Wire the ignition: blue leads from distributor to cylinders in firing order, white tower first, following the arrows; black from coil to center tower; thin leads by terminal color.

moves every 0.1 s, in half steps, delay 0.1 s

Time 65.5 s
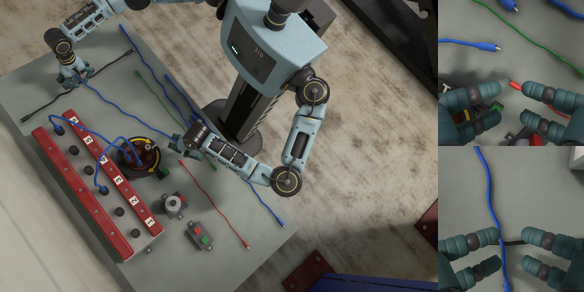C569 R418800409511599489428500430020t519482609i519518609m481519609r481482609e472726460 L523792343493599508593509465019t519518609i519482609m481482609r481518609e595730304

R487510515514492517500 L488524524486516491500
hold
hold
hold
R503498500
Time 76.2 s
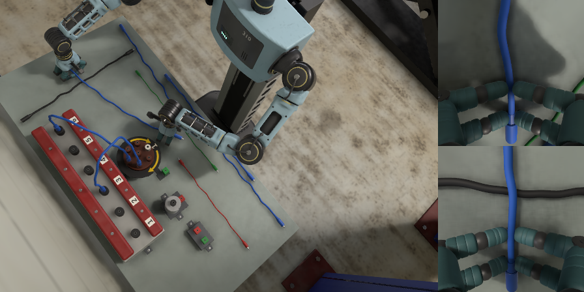C569 R406814427500600500434500425004t519490609i519510609m481510609r481490609e465732469 L507815367500600500538500593003t519509609i519490609m481491608r481510608e575750334

R504454501 L503456500t500496497i500507496m500505497r500494496
R504452501 L503454500
R503464500 L503466500m500506496
Lt500495497
hold
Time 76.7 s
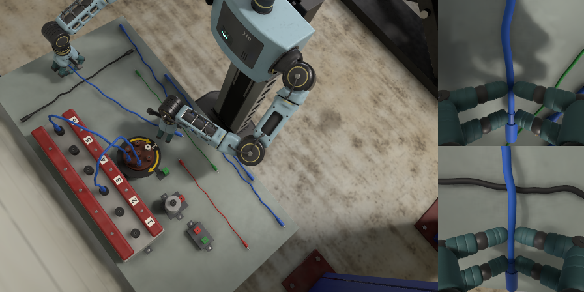C569 R406807427500600500434500425004t519490609i519510609m481510609r481490609e464729473 L507807367500600500538500593003t519509609i519490609m481490609r481511609e575748332

hold
hold
R510490498495502496500 L501484496503498505500
R514484493490506490500 L500466490504496511500
R523474488483510480500 L498436480509490520500
R530464483475514474500 L498414475510486529500e543476460
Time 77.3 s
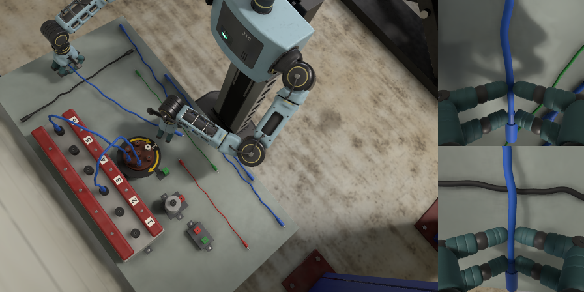C569 R407806426502600498434500425004t519490609i519510609m481510609r481490609e464728474 L507805367498600501537500593003t519509609i519490609m481490609r481511609e576747331

R536458478469516469500 L494398466513484534500
R539454475466518466500 L492390462511482537500t500494496i500509494m500508495r500492495
R540452473464518465500 L490390458512482539500t500493495i500510493m500509494r500491494
R539452472463518467500 L490392453511482540500i500511491m500510492r500489492
R540452471463518467500e505500522 L488396449511482540500t500492493i500513490m500511491r500488491
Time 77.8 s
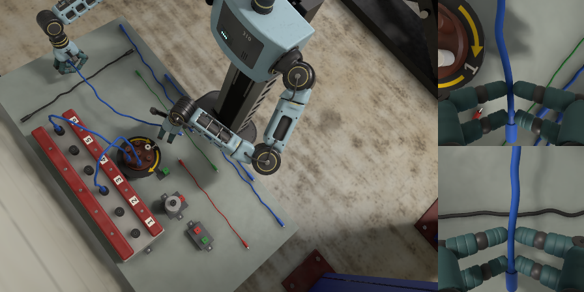C569 R413798422520596478426500433004t519490609i519510609m481510609r481490609e464728477 L505787361476597507527500596003t519509609i519490609m481490609r481511609e586743323

R541452469461520468500e505502528 L487400443508482540500t500491493i500514489m500512490r500487490
R542450468460522470500e506502536 L484404438508482540500m500513490r500486490
R545452464460522470500 L484408432507482539500t500491493
R546452463459522471500 L480416427505482541500
R547452461459524474500 L478422420505482541500t500492494i500513491m500511492r500489492
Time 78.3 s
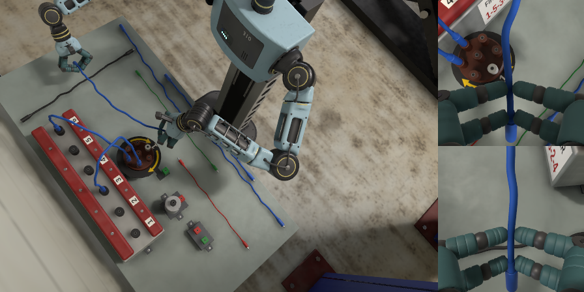C569 R421789415534581451418500443004t519490609i519510609m481510609r481490609e465728484 L501767349450586508515499599003t519509609i519490609m481491608r481510609e598738318

R548452457458524476500 L475430412504480542500t500494495i500510493m500508494r500491494
R550452455458526476500 L471436403502480541500t500496497i500507496m500505496r500495496e545484493
R554452451458526478500 L469446396501480540500m500506496r500494496
R556454448458528478500 L467456390499480538500t500495496i500508495
R558454442458530481500 L465466385498480540500t500494496m500508495r500493495
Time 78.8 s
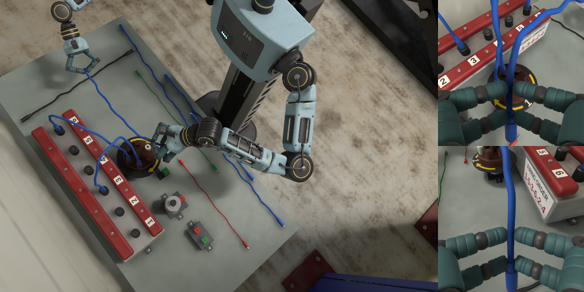C569 R430779406535558426409501458004t519490609i519510609m481510609r481490609e469730494 L495753332429570503503499600004t519509609i519490609m481490609r481510609e607735317

R561456436459530484500 L462472383498478540500i500509494r500492495
R564456429459532487500 L461476384495478540500t500493495m500509494r500491494
R569456422461534488500 L460478389495476540500i500510493r500491493
R574458413462538492500e536550516 L460482394494476539500i500511492m500510493r500490493
R579460407464540493500e541570503 L459484402494476539500t500492495
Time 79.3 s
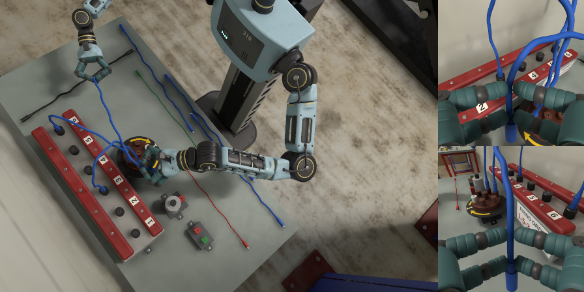C569 R441770392523532408403502476004t519490609i519510609m481510609r481490609e474733502 L486747310413549491490499599003t519509609i519490609m481490609r481510609e609736317

R581460399467544496500 L462488411492474538500t500492494i500512491m500511492r500489492
R584456393470546499500 L460490423491474536500
R586454384473550501500 L461494437489472535500t500491493i500513490m500512491r500489491
R587452380476550501500e474520416 L460498448489470535500r500488490
R582454379482552503500e468520388 L458510457488468534500i500514489m500513490
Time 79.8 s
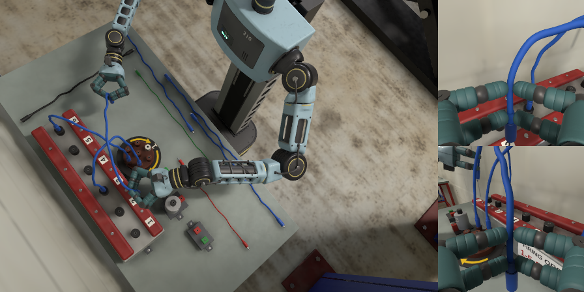C569 R456763372496513401400502505004t519490609i519510609m481510609r481490609e478743499 L478743292407526475474499596003t519509609i519490609m481490609r481510609e603743321

R577460379487552503500 L457526464487468531500
R564476379495552503500 L459550471488470524500t500493495i500511492m500510493r500490493
R548492382500550503500e530560338 L464566478492474516500t500495496i500508494m500507495r500493495
R532520399503540503500 L472574484494482511500t500497498i500505497m500504498r500496498
R518546422503530503500 L478574492498488506500
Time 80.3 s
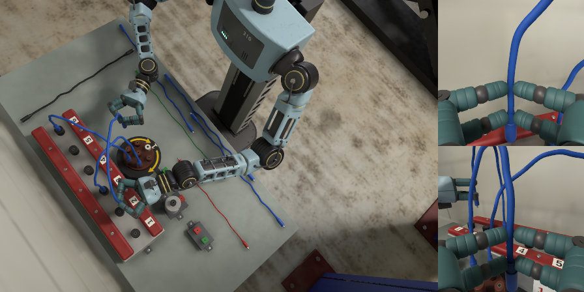C569 R467756348462504408408503538004t519490609i519510609m481510609r481490609e476751474 L470748283410506456456500590003t519509609i519490609m481490609r481510609e590758335

R509562448502518501500 L484570497t500496498m500505497r500496497
R504564467 L489560501i500506496m500506496r500495496
R501546483 L492540504t500495497i500507496m500507495r500494496
R501526493 L496522502500498500500i500508495r500493496
Li500507495r500494496
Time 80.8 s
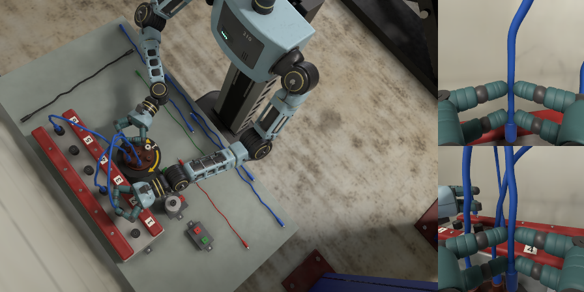C569 R469766337450504414414502550004t519490609i519510609m481510609r481490609e484758460 L466761281413503451451500587003t519509609i519490609m481490610r481510609e583762344

L500502503
hold
hold
hold
hold
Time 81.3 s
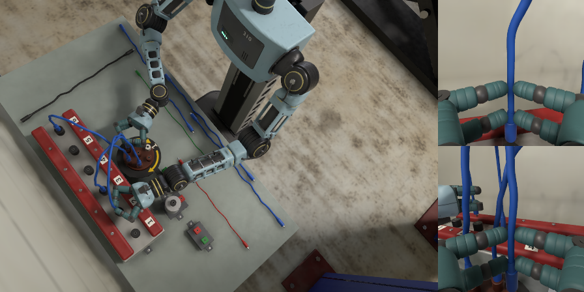C569 R469768336450504414414502550004t519490609i519510609m481510609r481490609e485759459 L466762281413503451451500587003t519509609i519490609m481490610r481510609e582762345

R499498502 L502496501
hold
R497498503 L500494503
L500496503
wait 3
R502512501 L505510504
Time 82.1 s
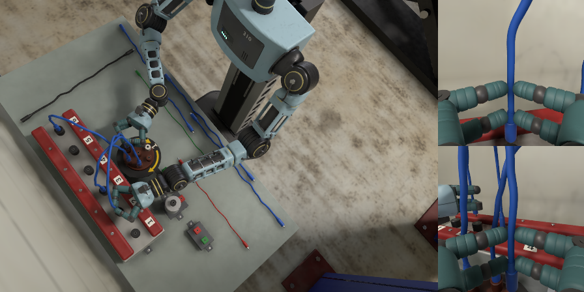C569 R468768336450504414414502550004t519490609i519510609m481510609r481490609e485758460 L466762281413503451451500587003t519509609i519490609m481490610r481510609e582762345

R500522500501500498500 L506522505501498498500
R500528500 L506528505
R500526500 L505526504
R502524501 L503524503
R502522501 L502522501
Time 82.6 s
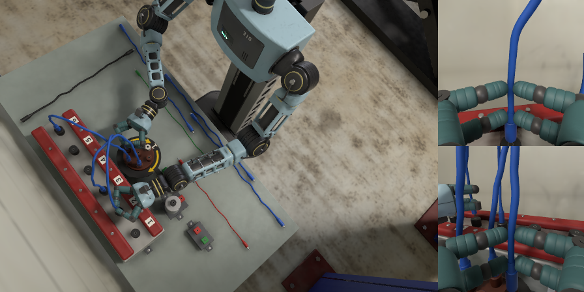C569 R468772336450505414414502550004t519490609i519510609m481510609r481490609e486759459 L466766282413504450450500587003t519509609i519490609m481490610r481510609e581763346

R502522501 L500522500
R500524500 L500524500
R498528499 L498530499t500494496i500509494m500508494r500493495
R497534497 L497536497t500493495i500510493m500510493r500491494
R495536496 L495542493i500511492m500511492r500490493
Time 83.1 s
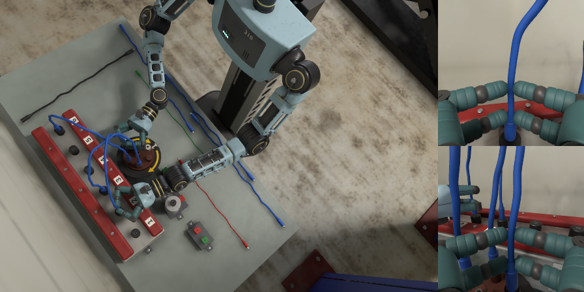C569 R468774336450505414414502550004t519490609i519510609m481510609r481490609e487760459 L467768282413503450450500587003t519509609i519490609m481490610r481510608e580763347

R495540496 L495546493t500492494i500512491m500512491r500489492
L494544492t500491493i500514489m500513489r500488491
L494534492m500514488r500488490
R495520496m500486489 L497522495
R497510497 L498510496
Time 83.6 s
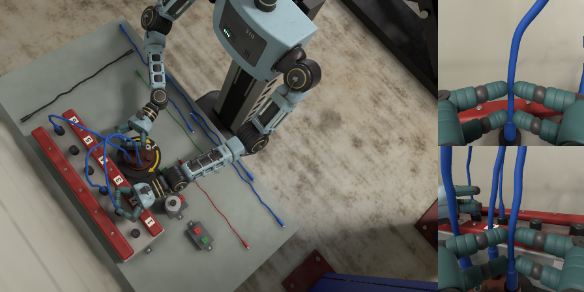C569 R468776336450505414414502550004t519490609i519510609m481510609r481490609e488761458 L467770282413502450450500587003t519509609i519490609m481490609r481509608e578762347

R497502497 L498502496
R498496499 L500494497
L501494498
Lr500488491
R499502502 L502500501
